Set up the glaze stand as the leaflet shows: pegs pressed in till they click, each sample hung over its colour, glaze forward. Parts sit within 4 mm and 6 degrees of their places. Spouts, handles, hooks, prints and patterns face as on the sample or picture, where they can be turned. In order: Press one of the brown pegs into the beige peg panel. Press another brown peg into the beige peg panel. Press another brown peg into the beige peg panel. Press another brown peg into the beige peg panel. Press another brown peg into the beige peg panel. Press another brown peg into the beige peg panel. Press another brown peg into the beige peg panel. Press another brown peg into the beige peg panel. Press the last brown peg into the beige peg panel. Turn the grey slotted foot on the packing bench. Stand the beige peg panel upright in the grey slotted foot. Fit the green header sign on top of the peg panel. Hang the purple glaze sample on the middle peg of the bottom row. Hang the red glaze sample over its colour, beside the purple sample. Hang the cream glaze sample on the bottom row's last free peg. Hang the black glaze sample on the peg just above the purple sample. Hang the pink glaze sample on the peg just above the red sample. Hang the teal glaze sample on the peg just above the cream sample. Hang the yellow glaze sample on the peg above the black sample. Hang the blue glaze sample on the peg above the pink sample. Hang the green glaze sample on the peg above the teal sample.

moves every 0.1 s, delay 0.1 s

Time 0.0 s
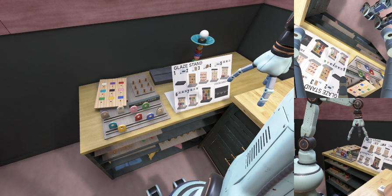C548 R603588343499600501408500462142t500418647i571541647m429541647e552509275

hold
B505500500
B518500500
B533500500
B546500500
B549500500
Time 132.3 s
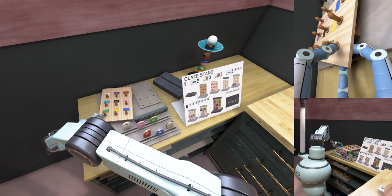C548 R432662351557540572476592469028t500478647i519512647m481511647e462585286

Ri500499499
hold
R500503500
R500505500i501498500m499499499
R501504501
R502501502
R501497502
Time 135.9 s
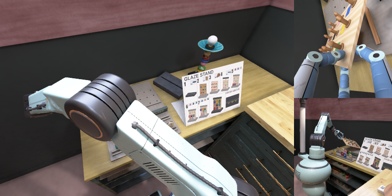C548 R435624355546567558459574447014t500497641i516513648m484514646e480547288

R511455514488500510500
R511459515487500510500
R510461514487500510500
R509464512488500510500
R507466509488500510500
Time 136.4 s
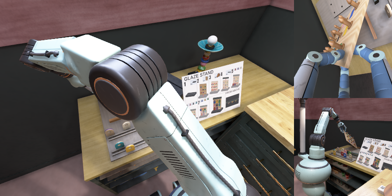C548 R440601362531587539447550431014t500496642i517513648m485514646e493535292

R505466507487500510500
R504469506488500509500
R504472506489500509500
R504476504490500508500
R503480503493500506500
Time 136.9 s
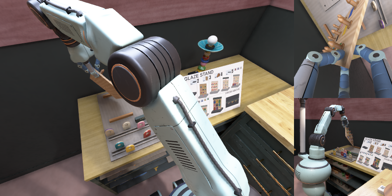C548 R442584365514598517441522423014t500496642i517513648m485514646e499535298

R502488502496500503500
hold
R500499500
hold
R501498500
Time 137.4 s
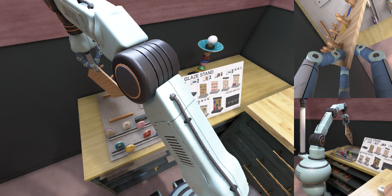C548 R443579366508599510440513421014t500496642i517513648m485514646e499538301

R505497502501501500500
R509496503501502500500
R513496502499505499500
R516498501498509498500
R521498500497514498500
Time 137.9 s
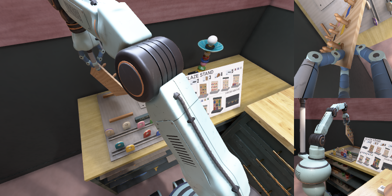C548 R446578367509599510437513423014t500496642i517513648m485514646e500537302

R527498500496518498500
R531497499496520498500
R533498500495522498500
R532498500494523498500
R531498502494523498500
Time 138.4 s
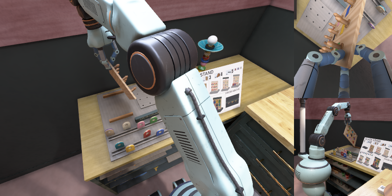C548 R461577367514599498415510448014t500496642i517513648m485514646e507533303

R531499504494522499500
R531499505494522500500
R530499506494522500500
R529498507494523501500
R528499509494523501500
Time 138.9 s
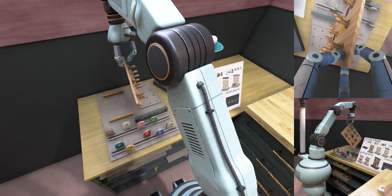C548 R478577368510598481401507486014t500496642i517513648m485514646e515533307

R529499509494522501500
R529500510494521502500
R528499510494522503500
R527499510495522503500
R528499510495523504500
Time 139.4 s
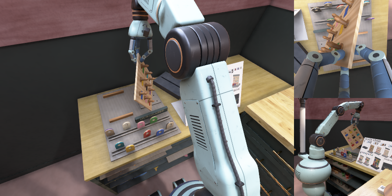C548 R492576373495595469404504527014t500497642i517512648m485514646e525534313

R529500511495523505500
R528500511496522505500
R528500512496522505500
R527499511496522505500
R527499511497522506500
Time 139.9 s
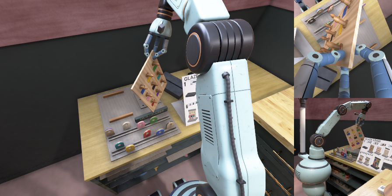C548 R507576379473590467424500564014t500497642i517512648m485514646e537533315

R528499511498522506500
R528500512498522506500
R526500512498522506500
R526500511499522507500
R527500511500523507500
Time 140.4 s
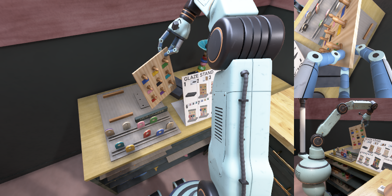C548 R521576386451585479457497590014t500497641i517512648m485514646e547530313

R526500511501522506500
R526501511501523506500
R526502512501523506500
R526502512502522506500
R525502512503522506500
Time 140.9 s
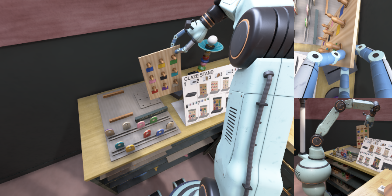C548 R533577393438579502495494600014t500497641i517512648m485514646e555525307

R525503512503523506500
R524503513503522505500
R524505514504522505500
R523506515505523505500
R522507516505523505500
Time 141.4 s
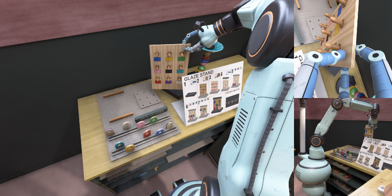C548 R547578401437571532536490593014t500497641i517513649m485514646e558520300

R521509517505522504500
R520510518505522503500
R517510516504520502500
R514508513504516502500
R510506510503512501500
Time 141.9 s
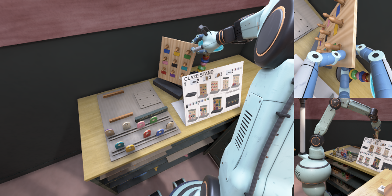C548 R560584412454563563574487566013t500498641i517512649m485514646e557518296

R506505507502508501500
R502505506
R499506505501502500500
hold
R500501500501500501500
